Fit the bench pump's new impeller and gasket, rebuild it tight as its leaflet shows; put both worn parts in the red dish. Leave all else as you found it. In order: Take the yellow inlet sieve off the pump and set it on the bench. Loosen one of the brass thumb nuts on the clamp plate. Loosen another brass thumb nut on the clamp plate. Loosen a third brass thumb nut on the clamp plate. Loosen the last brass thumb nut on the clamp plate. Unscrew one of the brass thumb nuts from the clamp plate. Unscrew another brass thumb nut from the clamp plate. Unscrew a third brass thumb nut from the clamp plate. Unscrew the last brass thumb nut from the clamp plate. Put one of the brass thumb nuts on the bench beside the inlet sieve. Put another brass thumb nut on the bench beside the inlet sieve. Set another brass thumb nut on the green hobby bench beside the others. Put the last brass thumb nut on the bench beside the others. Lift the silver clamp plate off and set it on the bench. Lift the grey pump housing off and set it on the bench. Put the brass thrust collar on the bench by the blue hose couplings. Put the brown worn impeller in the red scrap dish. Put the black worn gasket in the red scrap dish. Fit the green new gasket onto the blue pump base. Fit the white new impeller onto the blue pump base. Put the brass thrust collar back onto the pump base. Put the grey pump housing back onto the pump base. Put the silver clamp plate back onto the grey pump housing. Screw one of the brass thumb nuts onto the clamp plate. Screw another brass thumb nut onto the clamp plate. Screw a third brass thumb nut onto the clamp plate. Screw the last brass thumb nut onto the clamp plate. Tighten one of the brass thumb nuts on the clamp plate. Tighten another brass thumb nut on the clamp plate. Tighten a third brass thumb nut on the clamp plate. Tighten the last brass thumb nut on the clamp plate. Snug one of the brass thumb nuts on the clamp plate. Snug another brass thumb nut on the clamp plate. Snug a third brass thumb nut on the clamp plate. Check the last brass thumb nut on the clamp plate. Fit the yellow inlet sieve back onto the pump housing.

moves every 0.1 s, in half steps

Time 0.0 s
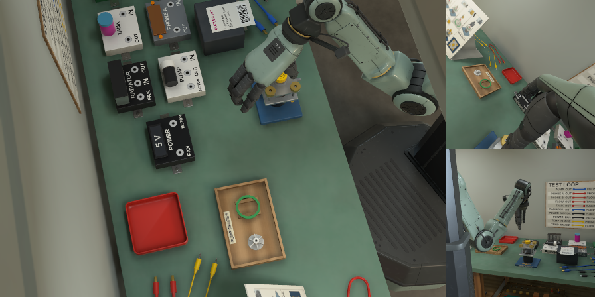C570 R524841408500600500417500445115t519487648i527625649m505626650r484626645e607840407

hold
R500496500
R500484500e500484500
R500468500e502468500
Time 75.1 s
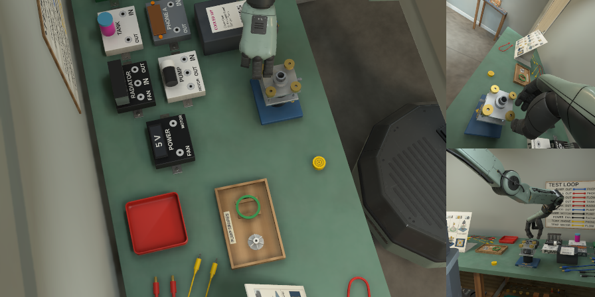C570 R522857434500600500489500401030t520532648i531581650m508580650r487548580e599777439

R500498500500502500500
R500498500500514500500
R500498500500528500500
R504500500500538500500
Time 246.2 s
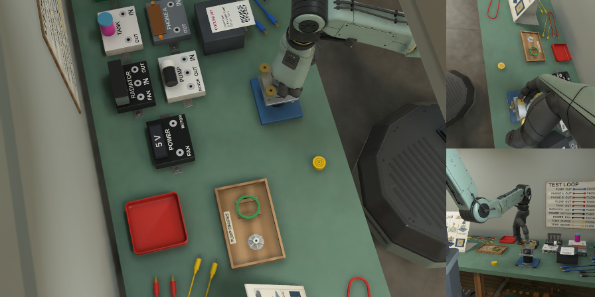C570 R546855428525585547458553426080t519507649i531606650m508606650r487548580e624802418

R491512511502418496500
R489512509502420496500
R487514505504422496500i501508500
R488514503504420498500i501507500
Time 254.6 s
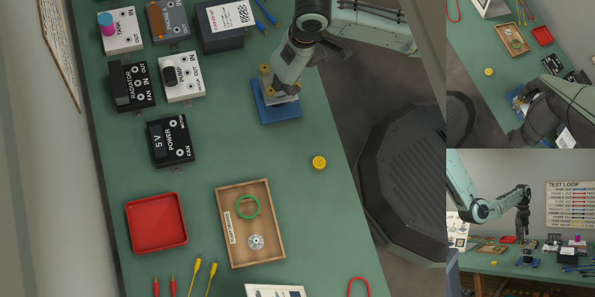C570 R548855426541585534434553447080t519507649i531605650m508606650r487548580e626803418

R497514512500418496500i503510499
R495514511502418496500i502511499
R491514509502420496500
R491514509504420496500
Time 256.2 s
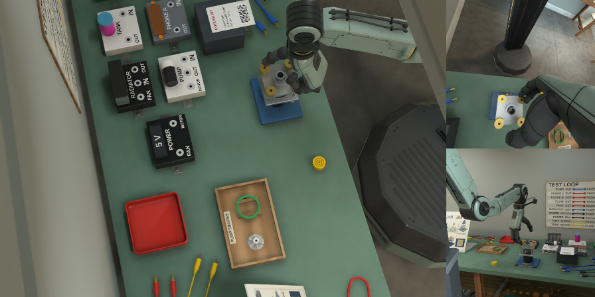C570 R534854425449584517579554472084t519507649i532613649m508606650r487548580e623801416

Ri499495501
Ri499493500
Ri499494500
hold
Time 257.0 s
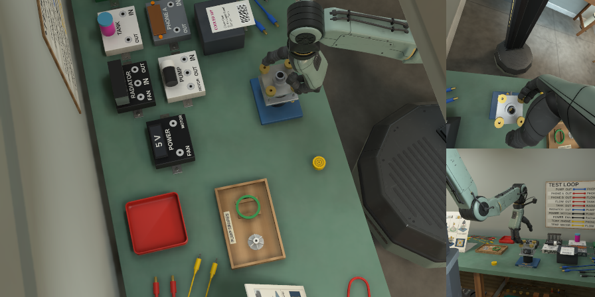C570 R535853425449584519578555470080t519506649i531606650m508606650r487548580e623801416

R509502511502566500500
R509502511500578500500
R511502509500578500500
R515500510500578500500
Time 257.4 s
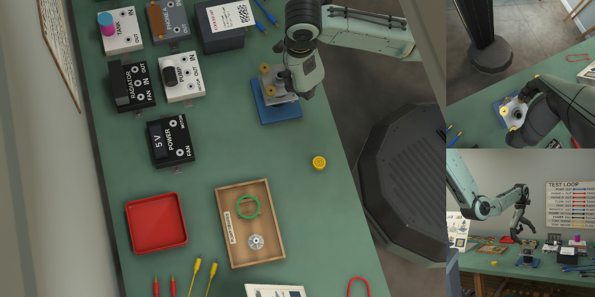C570 R538854429469584545548555431080t519506649i531606650m508606650r487548580e622801416

R515500508500578500500
R516500504500578500500
R516500500500578500500
R516500498500578500500
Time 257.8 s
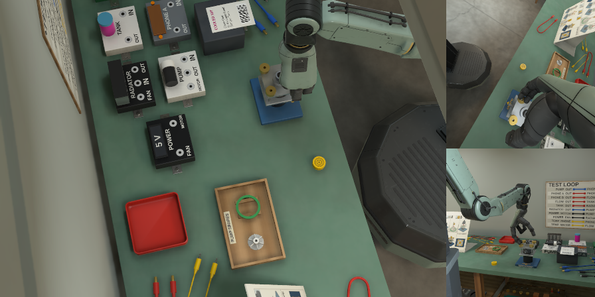C570 R543854430500584555500555416080t519506649i531606650m508606650r487548580e622801417

R515500496500578500500
R515500494500578500500
R515500492500578502500
R513500489500578502500
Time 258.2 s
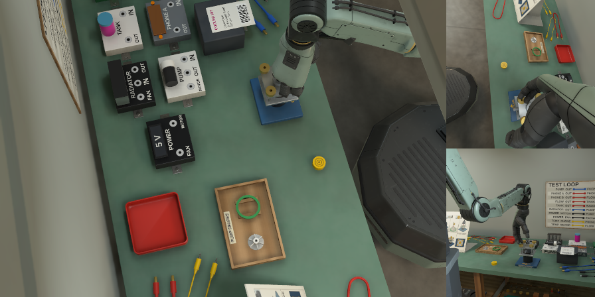C570 R547854428531584545452555432080t519506649i531606650m508606650r487548580e624802418

R511500489500578500500
R509500489500578500500
R506500487500580500500
R504500484500578500500
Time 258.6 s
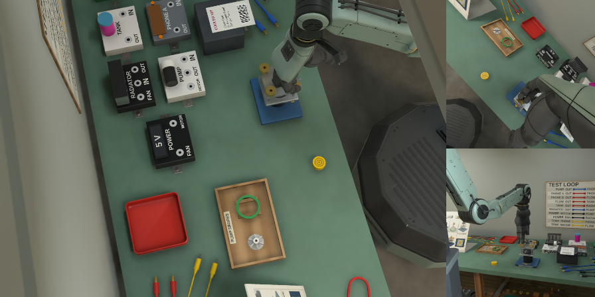C570 R550854424552584518421555472080t519506649i531606650m508606650r487548580e627803418

R502500484500576500500
R500500484500576500500
R498500484500576500500
R496500485500576500500
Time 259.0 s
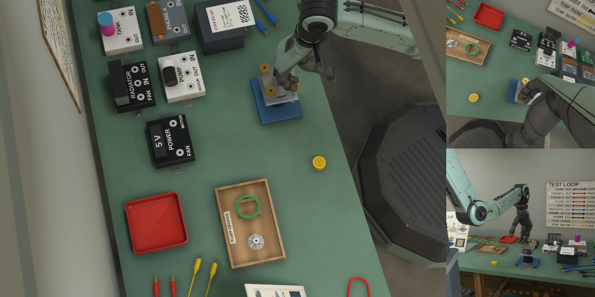C570 R550854419553584486419555521080t519506649i531606650m508606650r487548580e629804418

R491500487502576500500
R491500487502576500500
R491500489500574500500
R489500491500572500500
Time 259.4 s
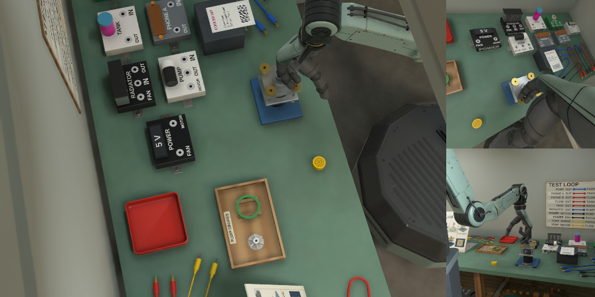C570 R547853416537584459444555562080t519506649i531606650m508606650r487548580e631805417

R487500492500574500500
R487502494500574500500
R486502496500572500500
R486500498500572500500
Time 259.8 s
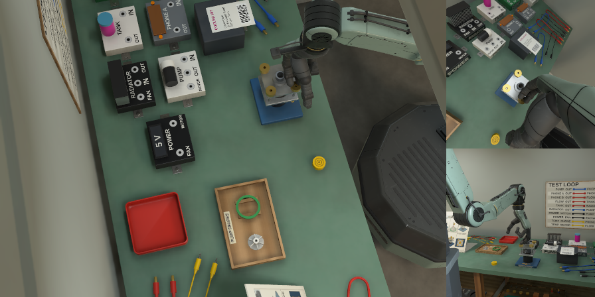C570 R543854414509584446487555583080t519506649i531606650m508606650r487548580e631805416

R484498500500574500500
R486500502500574500500
R487500505500574500500
R487500507500574500500
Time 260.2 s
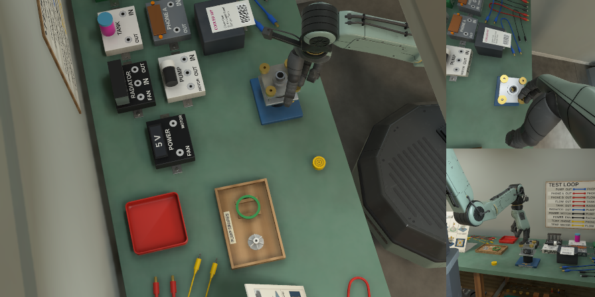C570 R538854415478584450534555576080t519506649i531606650m508606650r487548580e630805415

R487500509500574500500
R489500511500574498500
R490500513500576498500
R492500515500576500500
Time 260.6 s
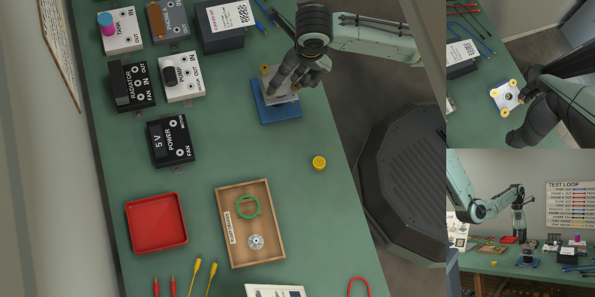C570 R535854418454584471571554545080t519506649i531606650m508606650r487548580e627803415

R496500516500574500500
R497502512500564500500
R497510506500534500500
R500516500500496500500
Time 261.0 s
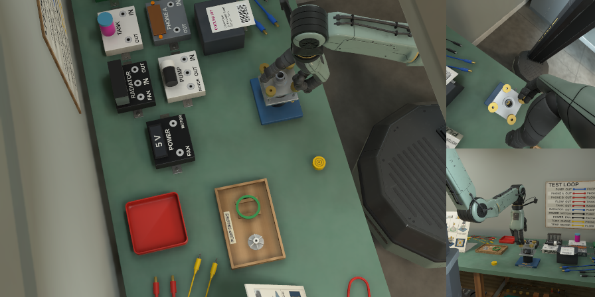C570 R534855421447584489582554517079t519506649i530604650m508606650r487548580e625802415

R503512492500456500500
R504510486500432500500
R502508484500424500500i501504500
R504508484500420502500m500501500
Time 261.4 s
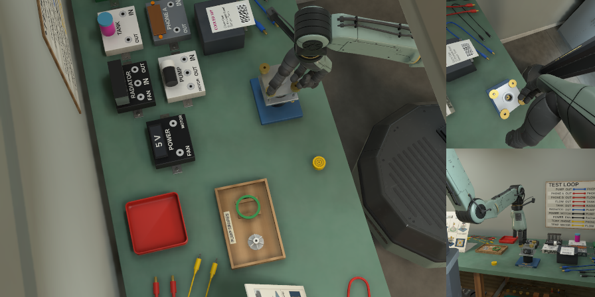C570 R536855418459585466565553555078t519506649i530603650m508605650r487548580e626803415

R508508487498420502500i501505500m500502500
R510508487498422502500i501506501
R511508489498424502500
R513510491498424502500i502506501m500501501
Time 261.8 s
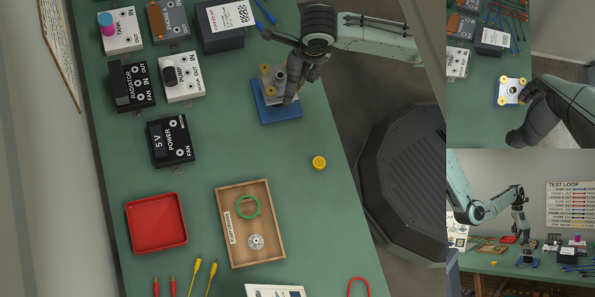C570 R539855415485584449524554581079t519507649i530603650m508606650r487548580e629804415

R513510491498424500500i502507500
R515510494498424500500m500499500
R514510498496424500500i502508499
R514510498496424500500
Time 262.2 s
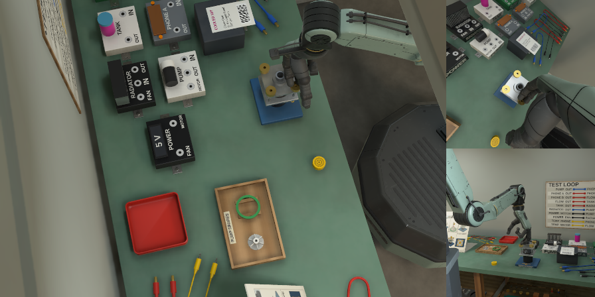C570 R544855415515584449477554581079t519507649i530603650m508605650r487548580e630805416

R516510500498424500500i502509499
R516510502498422500500i503509499
R514510504496422500500
R513510508496422498500i503509499
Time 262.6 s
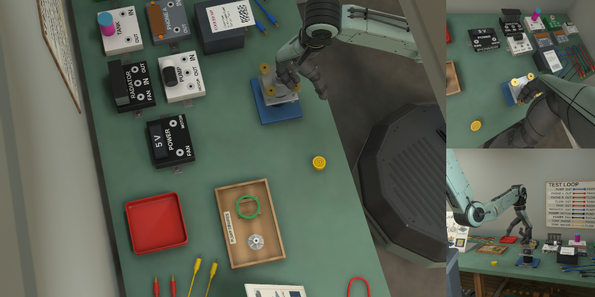C570 R548855417541585466436553555079t519507649i530605650m508605650r487548580e631805417

R511510507498422498500
R511510509498422498500
R509510511498422498500i503509500m500501500
R507512511496420496500
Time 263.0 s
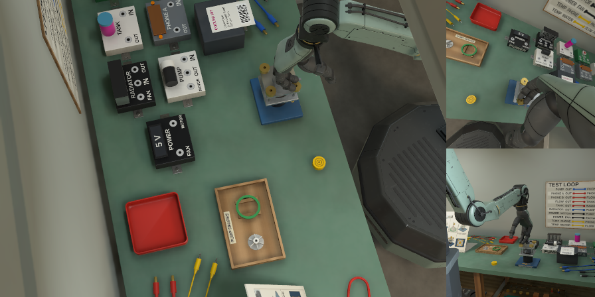C570 R550854421553585494416553511079t519507649i531606650m508603650r487548580e630805417

R507512513498420496500m500503500
R503512512498420496500m500503500
R503512512498420496500
R502512514500418496500
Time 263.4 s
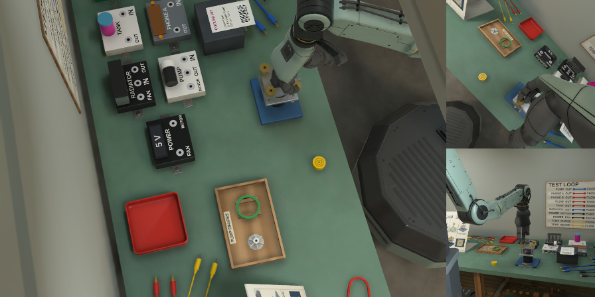C570 R549854425546585525424553461080t519507649i531605650m508606650r487548580e627804418

R498512514501418494500m500499500
R496512514501418494500
R494512513502418496500i502509500
R493512511502420496500
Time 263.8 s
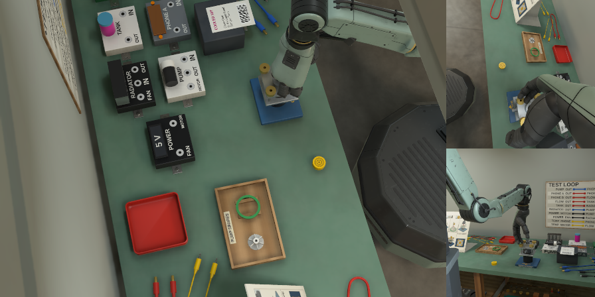C570 R546854428523585548460553425080t519507649i532606650m508606650r487548580e625802418

R493512509503420494500i501508499
R491514509504418496500
R487514507504418496500i501508499
R487512505504420496500
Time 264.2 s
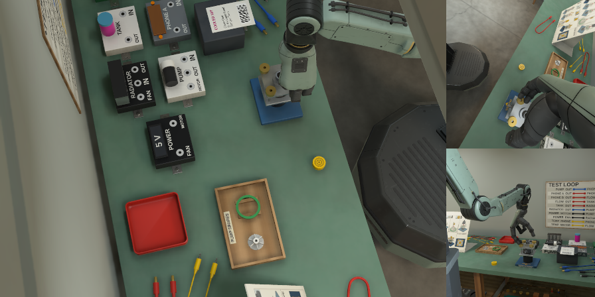C570 R541854430492585553511553416081t519507649i531607650m508606650r487548580e622801418

R488512503504420498500i501507500
R486514500504418498500
R486514498504418498500i501506500
R486514496504420500500
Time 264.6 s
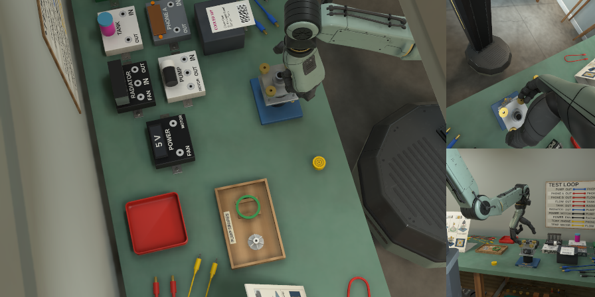C570 R537854428464585539557553438081t519507649i531607650m508606650r487548580e621800417

R487514492504420502500i501505500
R489514493504420502500
R491508495504440502500
R494496497504472502500
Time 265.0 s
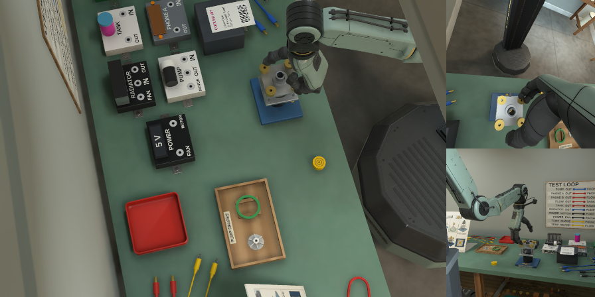C570 R535854425450585518579553470081t519507649i530608650m508606650r487548580e622801416

R496494500i502503500
R498496500i501500500
R502498500i500496500
Ri499495500
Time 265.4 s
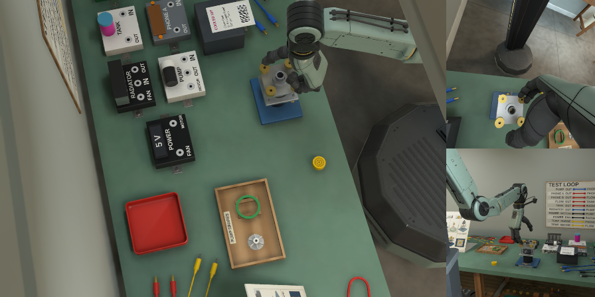C570 R535853425448584517579554473082t519506649i532609650m508606650r487548580e623801416

Ri499496500
R502500504500520500500
R505502509500554500500
R509502511500574500500
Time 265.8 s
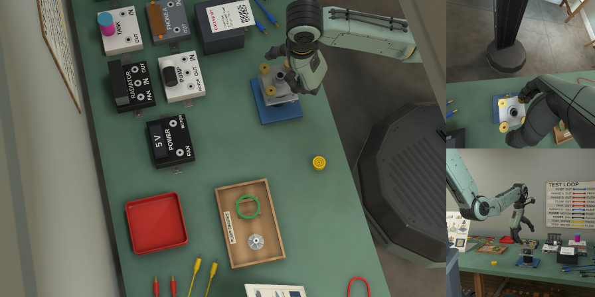C570 R536853427455584531569555453080t519506649i531606650m508606650r487548580e622801416

R511502509500578500500
R513502508500578500500
R515500508500578500500
R515500506500578500500
